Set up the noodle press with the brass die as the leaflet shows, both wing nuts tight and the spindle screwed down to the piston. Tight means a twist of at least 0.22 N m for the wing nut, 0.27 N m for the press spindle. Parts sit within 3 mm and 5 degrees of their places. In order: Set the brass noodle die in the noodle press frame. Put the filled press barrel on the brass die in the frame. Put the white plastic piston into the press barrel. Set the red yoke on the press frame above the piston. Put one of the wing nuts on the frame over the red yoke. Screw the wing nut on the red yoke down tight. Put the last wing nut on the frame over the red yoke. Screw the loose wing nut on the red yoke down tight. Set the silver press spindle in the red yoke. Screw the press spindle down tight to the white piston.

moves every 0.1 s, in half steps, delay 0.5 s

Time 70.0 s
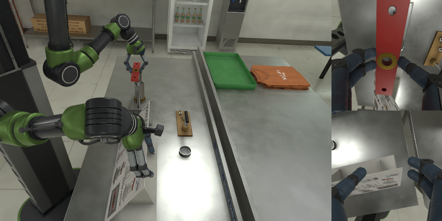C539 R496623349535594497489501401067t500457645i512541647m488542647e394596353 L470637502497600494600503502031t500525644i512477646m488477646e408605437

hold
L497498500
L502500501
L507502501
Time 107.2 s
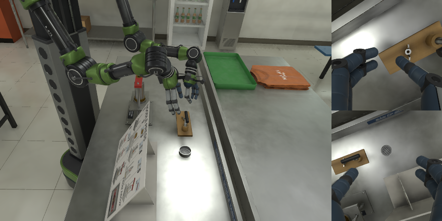C539 R521635430534594492477500403094t500444646i512555647m488555647e422611448 L546679495517598492442503419028t500523646i512478646m488478646e467617547

hold
hold
hold
hold
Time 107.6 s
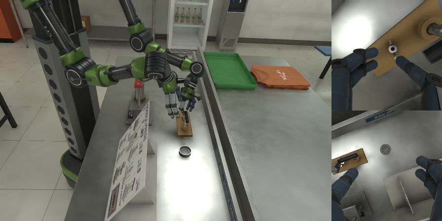C539 R521636430534594492476500403094t500444646i512555647m488555647e422612448 L540690486503600500431502427028t500523646i512478646m488478646e476612539

hold
L496508499
L493520499
L496532499
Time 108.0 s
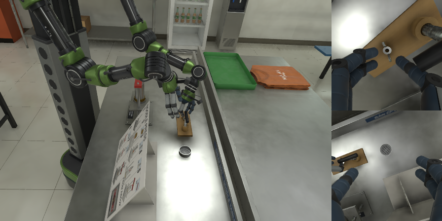C539 R521636430534594492476500403094t500444646i512555647m488555647e422612448 L540690485501600501431501428028t500523646i512478646m488478646e478611537

L497538500
L499540502
L499538502500500497500
L500524500
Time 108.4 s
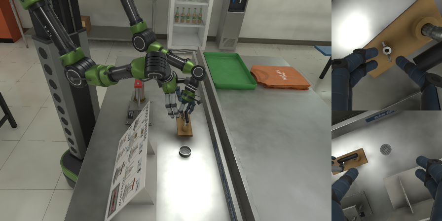C539 R521636430534594492476500403094t500444646i512555647m488555647e422612448 L539692485501600501431501428028t500523646i512478646m488478646e478611537

L497512500
hold
hold
hold
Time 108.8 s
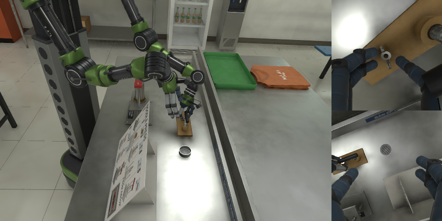C539 R521636430534594492476500403094t500444646i512555647m488555647e422612448 L539699485501600501431501428028t500523646i512478646m488478646e481609536

Lt500495500i500504500m500505500
hold
Lt500495500i500504500
Lt500495500i500504500m500505500
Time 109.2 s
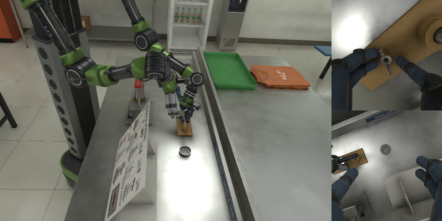C539 R521636430534594492476500403094t500444646i512555647m488555647e422612448 L539700485502600501431502428028t500523646i512478646m488478646e481609536

Lt500495500i500504500m500505500
Lt500495500i500504500m500505500
Lt500495500i500504500m500505500
Lt500495500i500504500m500505500
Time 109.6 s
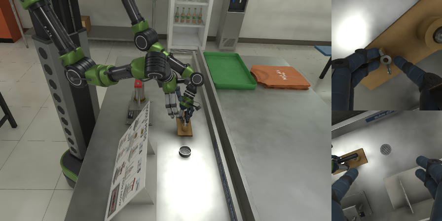C539 R521636430534594492476500403094t500444646i512555647m488555647e422612448 L539700485502600501431502428020t500519646i512481646m488482646e481609536

Lt500500499i500499500m500505500
Lt500496498i500503499m500502499
Lt500491496i500506497m500505497
Lt500488495i500509497m500507496
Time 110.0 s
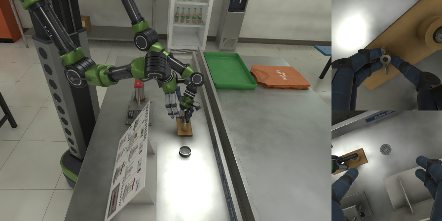C539 R521636430534594492476500403094t500444646i512555647m488555647e422612448 L539700485502600501431502428011t500514646i512485647m488488647e481609536

L499490502t500491496i500507497m500506497
L499476502t500492497i500508497m500505498
L497466500498500499500
L496466502495500496500
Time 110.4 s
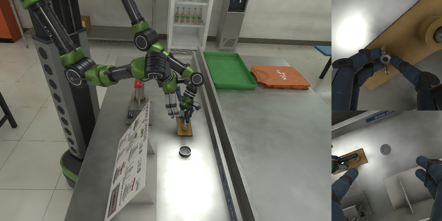C539 R521636430534594492476500403094t500444646i512555647m488555647e422612448 L539700485502600501431502428008t500513645i512486646m488489647e481609536

L487466510489498494500t500492497i500509497
L474462523483494489500t500491497m500505498
L455448536480488487500
L435428545480482487500t500490496i500510497m500506498
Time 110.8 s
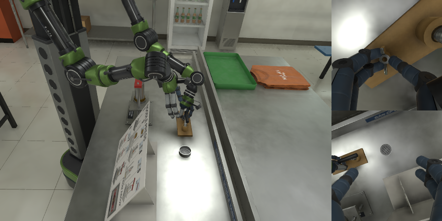C539 R521636430534594492476500403094t500444646i512555647m488555647e422612448 L539698485502600501431502428007t500512645i512485646m488490646e480610536

L419412543480476490500t500489495i500511496m500507497
L410402534485472493500
L409398520488470499500
L410396506492470501500
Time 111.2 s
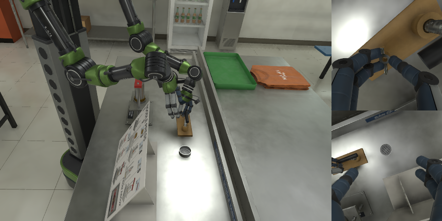C539 R521636430534594492477500403094t500444646i512555647m488555647e422612448 L536691488507600493433500426006t500511645i512485646m488490646e469616544

L411396497495470504500
L411394487496470505500
L412394483499472507500
L410394479503472510500
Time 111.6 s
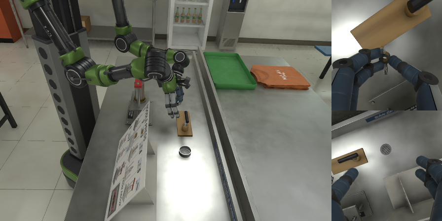C539 R521636430534594492476500403094t500444646i512555647m488555647e422612448 L522675493514598485445495417006t500511645i512485647m488490646e447621555

L407400479507474510500
L402406483511476511500
L397418486516478512500
L391436491519478515500
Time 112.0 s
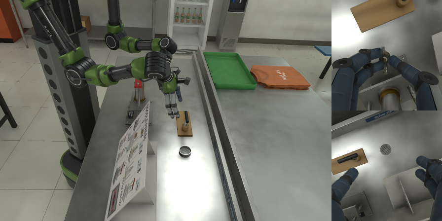C539 R521636430534594492476500403094t500444646i512555647m488555647e422612448 L507657492514598485460492409006t500511645i512485647m488490646e435621562

L399458493521482516500
L419480493517486513500t500490496i500512495
L446492494513492510500
L471500498508496506500
